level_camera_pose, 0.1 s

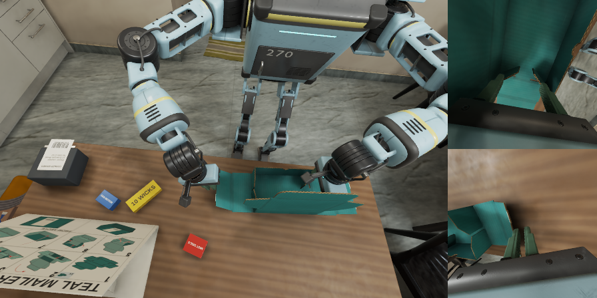R -15 647 216, 31 95 0, -95 31 2, 11. L 321 620 203, 1 100 -2, 2 2 100, 74. Base. Camera 1497, 4 87 48, 100 -4 0
R496662304531595500405531502011 L580655301501600498502502600074 B500500500

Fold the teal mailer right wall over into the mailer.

R503661304533594501406533502018 L580658301500600500502500600075
